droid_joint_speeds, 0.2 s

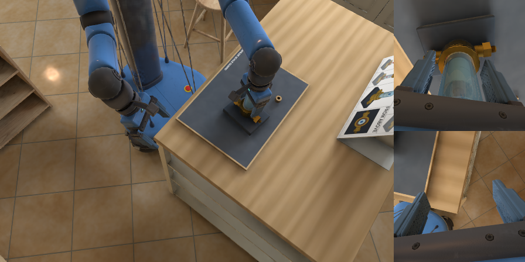R joints 22 2 114 26 -97 130, 501 -283 150, 43 30 -85, 57 -82 0, 94. L joints -22 32 66 0 -98 97, 584 14 92, 0 0 -100, -97 25 0, 68. Torso joints 794. Base. Camera 838 -433 956, -30 27 -92, 62 78 2

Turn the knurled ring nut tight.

[0.00, 0.00, 0.00, 0.00, 0.00, 0.00, 0.00, 0.00, 0.01, -0.02, 0.00, 0.01, 0.02, 0.43, 0.000, 0.000, 0.000, 0.00]
